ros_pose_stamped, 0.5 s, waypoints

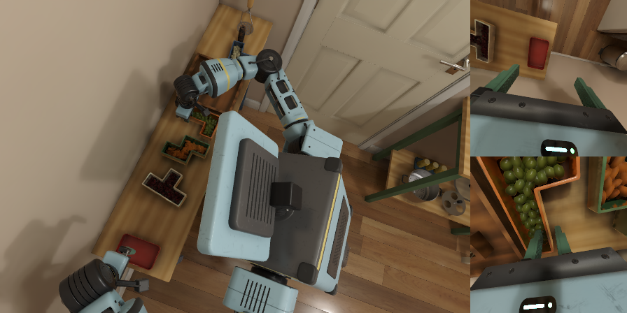R 543 -280 34, 1 0 -100, 2 100 0, 25. L 469 313 274, 0 0 -100, 0 100 0, 110. Base. Camera 297 182 1063, 1 -34 -94, -93 -34 12
right_pose: {position: {x: 0.5425, y: -0.2800, z: 0.0344}, orientation: {x: 0.009, y: 1.000, z: 0.001, w: 0.003}}
right_gripper: {position: 0.0253}
left_pose: {position: {x: 0.4685, y: 0.3130, z: 0.2745}, orientation: {x: 0.000, y: 1.000, z: 0.000, w: 0.000}}
left_gripper: {position: 0.1100}
base: {forward: 0.0000, left: 0.0000, turn_left: 0.000}

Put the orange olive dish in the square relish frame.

right_pose: {position: {x: 0.5425, y: -0.2801, z: 0.0413}, orientation: {x: 0.009, y: 1.000, z: 0.001, w: 0.004}}
right_gripper: {position: 0.0000}
left_pose: {position: {x: 0.4686, y: 0.3131, z: 0.2744}, orientation: {x: 0.000, y: 1.000, z: 0.000, w: 0.000}}
base: {forward: -0.0001, left: -0.0001, turn_left: 0.000}
